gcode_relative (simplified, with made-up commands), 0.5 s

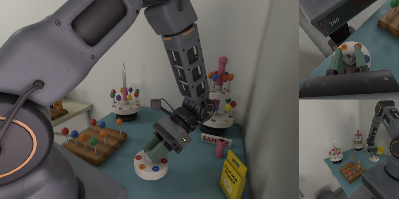R 307 -78 97, -71 42 -56, 51 86 0, 27. Base. Camera 20 -264 385, 78 52 -36, 55 -84 -1

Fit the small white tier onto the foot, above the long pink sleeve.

G91 G1 X61.4 Y87.4 Z89.5 A-0.1 B0.2 C-24.4 S16.3
